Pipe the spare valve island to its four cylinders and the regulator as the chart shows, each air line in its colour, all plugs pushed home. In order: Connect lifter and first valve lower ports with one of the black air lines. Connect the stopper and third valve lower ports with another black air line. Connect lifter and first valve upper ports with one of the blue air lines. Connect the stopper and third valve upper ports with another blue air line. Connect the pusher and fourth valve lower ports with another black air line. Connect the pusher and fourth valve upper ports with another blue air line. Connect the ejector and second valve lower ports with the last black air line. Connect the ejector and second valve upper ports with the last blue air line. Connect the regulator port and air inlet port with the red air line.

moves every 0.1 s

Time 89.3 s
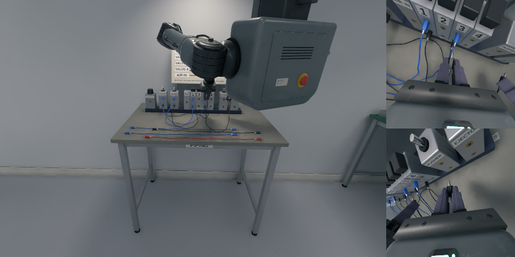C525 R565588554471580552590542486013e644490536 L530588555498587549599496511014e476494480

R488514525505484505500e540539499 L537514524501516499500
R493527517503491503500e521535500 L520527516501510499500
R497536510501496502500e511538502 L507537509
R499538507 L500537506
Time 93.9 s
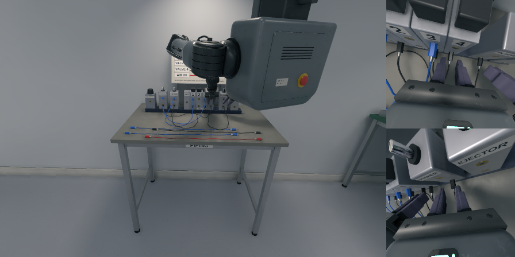C525 R565598565462577551589546498025e659508534 L537598566505586550600494499026e486505486

R502463480499504499500e498477499 L487463479499496500500
R499475478497510497500 L472474477499490501500e478478486
R498489476496515496500 L457489475499485501500e474484483
R498500474496518495500 L446501473499482501500
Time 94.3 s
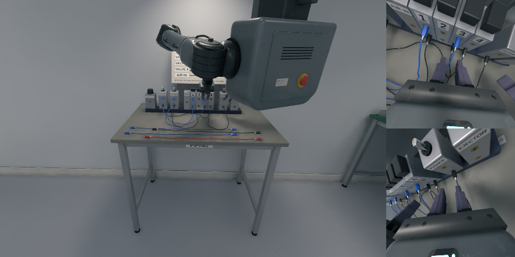C525 R565589555473581552589542482025e651499536 L523589555496587550598495517026e476496480

R499505473495520495500 L442506472499480500500
R499507473495520495500e433485502 L441508471499479500500
R499508473495521494500e429477495 L440508471499479501500
R499508473495521494500e431477488 L440508471499479501500
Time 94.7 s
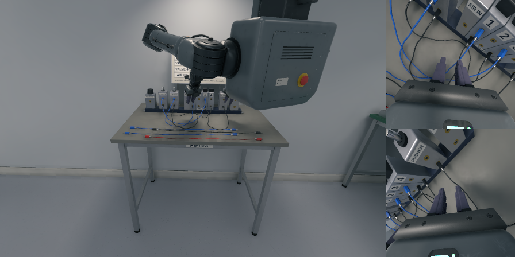C525 R564592543495586551582533453025e624493538 L496592543480587545588496547026e462496471

R499508472495521494500e439480484 L441508471499479501500
R500507471495521494500e446483481 L442508471499479501500
R500507471495521494500e451486479 L441507471499479501500
R499507471495520494500e457489478 L441507471499479501500
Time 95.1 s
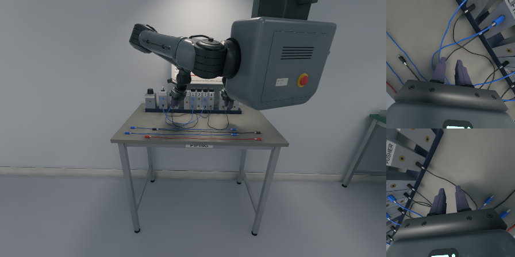C525 R564595531517589543565523427025e600485530 L470595530466587535569497573026e451497461

R498507470495520495500e462491478 L442508470499479501500
R499507470495520495500e467494479 L443507470499479501500
R498507471495520495500e474501484 L442507470499479501500
R498507471495520495500e482511492 L442508471499479501500
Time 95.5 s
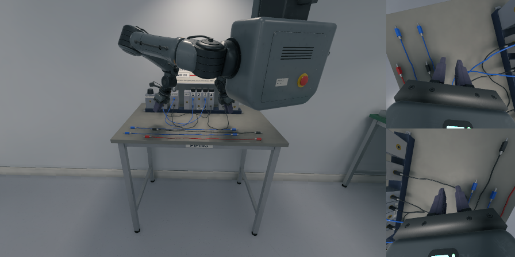C525 R563599517535589528540513409025e585483522 L444599517456587521542499591026e443499450

R498507470494520495500e487516497 L443508470499479501500
R498509472494520495500 L447509472500479501500
R498512476495520495500 L454513475500480501500
R499518482496517495500 L468518482499483501500
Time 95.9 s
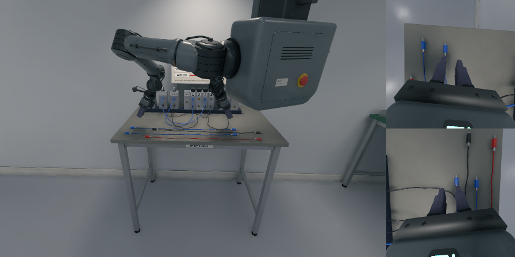C525 R562603506547588508512503401025e580491521 L422604506451587506512500599026e439503443

R499521490497514496500 L482520490499485501500e505509511
R500519496498509498500 L493518496500490500500
R501514499499505499500 L499513499500496500500
R500509499499502500500 L500508499
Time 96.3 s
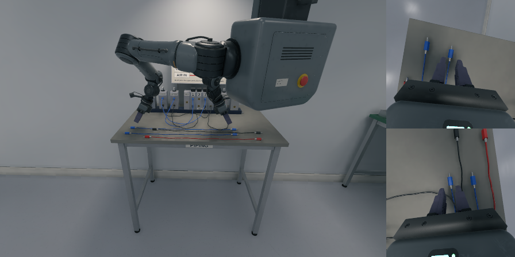C525 R562611504550586500500500400025e578500522 L419611504450587500500500600026e440507447

R500505500 L501504500500500500500
R500502501 L501502501
hold
hold
hold
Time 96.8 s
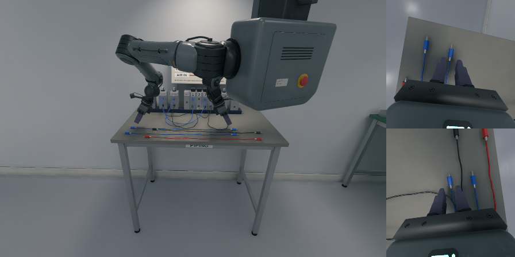C525 R562612504550587500500500400025e578501522 L419612504450587500500500600026e441508447

R505504500 L495504500
R511509501 L490509500e498510497
R517514501 L486514499e497515496
R518516501 L484516500500500501500e500514499
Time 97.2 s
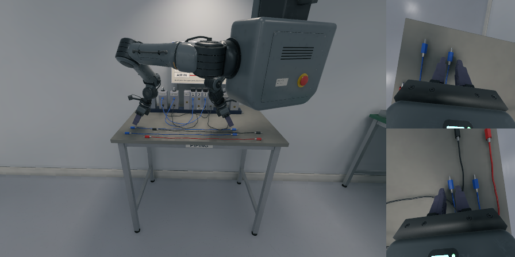C525 R566615504550587500500500400025e580503524 L415615504450587500500500600026e440512446

R513516500 L488516500
R506514501 L495513501
R502511500 L498511500
R500507500 L500507500
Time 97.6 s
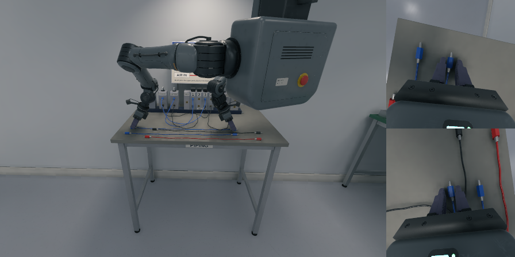C525 R570621504550587500500500400025e581507525 L411621505450586499500500600026e441516447

L500504500
R500501500
hold
R501501500500499500475 L500501500500500500475
hold
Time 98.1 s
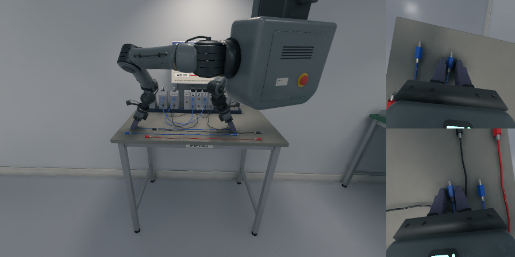C525 R569622504550587500500500400025e581508525 L412622504450586500500500600025e441516447

R500501500500500500500
hold
R501501499
hold
hold
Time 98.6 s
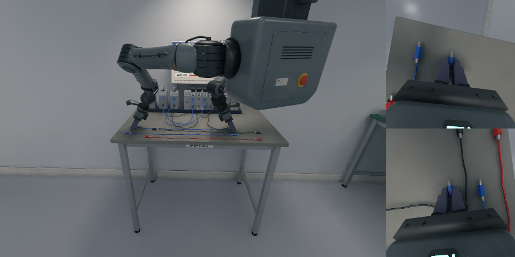C525 R569622504550587500500500400013e581508525 L412622505450586500500500600014e441516447

hold
R500496499 L500496499
R500488499500499500500 L501488499
R497474501501497501500e502476499 L502474501501503499500
R495461502501493501500 L505463502501507499500
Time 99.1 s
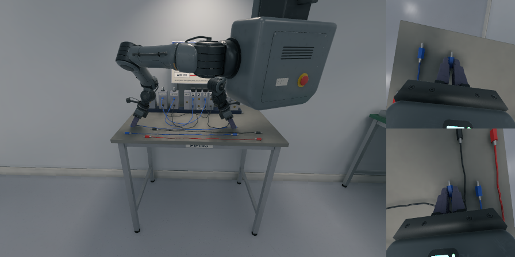C525 R569616504549587502502501400013e581503525 L412616505450587501502500600014e439513445

R493456504501488501500 L512458504502512498500
R494458509502485502500e499452486 L522459509502515497500
R496469515503484502500e499456485 L536470517503517497500
R498481522503482502500e503472491 L548482524503518497500e502487503
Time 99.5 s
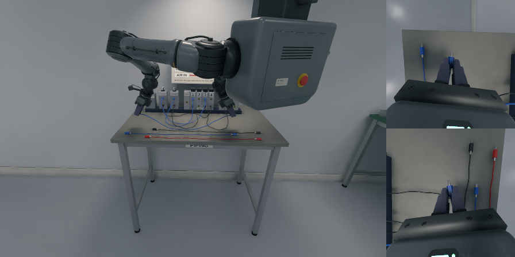C525 R566599508545588515523504403013e582484520 L422599509455588515523495597014e436504436

R499490526503482503500e506482496 L556491526502518497500e506492513
R498494528503482503500e509487500 L559494529503518497500e507495517
R498495528503482503500e512492505 L560495529503518497500e509497520
R498494528503482503500 L561494529503518497500e510498521
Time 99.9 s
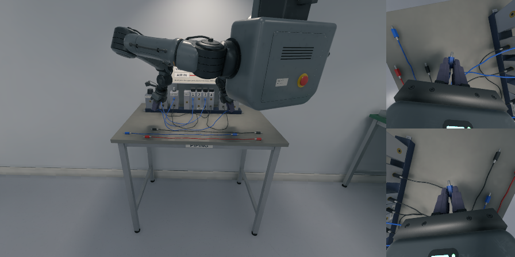C525 R566595520535589530549510413013e586478520 L448596521465589530549490587014e439501443

R498494528503482503500 L561495529503518497500e512498523
R497495526503482503500 L560495528503519497500e513498523
R497494527503482503500e518493507 L561494528503519497500e515498524
R497494527503483503500e527501516 L561494528503518496500e516499525
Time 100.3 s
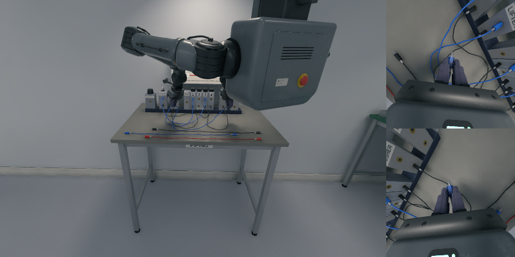C525 R565593532521589541570516431013e592474522 L475593533479588542571485569014e446500454

R498494527503482504500e532505518 L561494528503518496500e518500525
R497495526503482504500e535506518 L561494528503518497500e520501525
R497495526503482503500e539511519 L561494527503518497500e522501525
R497494526503482503500e545516519 L561494528503519497500e523502525
